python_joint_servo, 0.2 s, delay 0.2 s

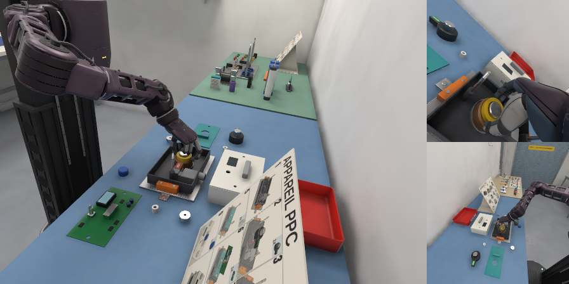R joints 88 35 -113 112 39 -60 87, 503 -59 915, -1 0 -100, 98 18 -1, 49, tips 13 8 104, 20 70 105, 5 70 106, -8 34 56, -18 33 50. Torso joints 705. Base. Camera 817 -650 1358, -31 81 -50, 90 42 11
arm.servo_j([1.536, 0.612, -1.974, 1.954, 0.678, -1.055, 1.522])
arm.gripper.move(0.049)
arm.move_thumb(0.013, 0.008, 0.104)
arm.move_index(0.020, 0.070, 0.105)
arm.move_middle(0.005, 0.070, 0.106)
arm.move_ring(-0.008, 0.034, 0.056)
arm.move_little(-0.018, 0.033, 0.050)
torso.move(0.705)
base.move(0.000, 0.000, 0.000)

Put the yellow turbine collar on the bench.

arm.servo_j([1.536, 0.612, -1.974, 1.955, 0.677, -1.057, 1.522])
arm.gripper.move(0.041)
arm.move_thumb(0.013, 0.009, 0.104)
arm.move_index(0.020, 0.062, 0.105)
arm.move_middle(0.005, 0.062, 0.106)
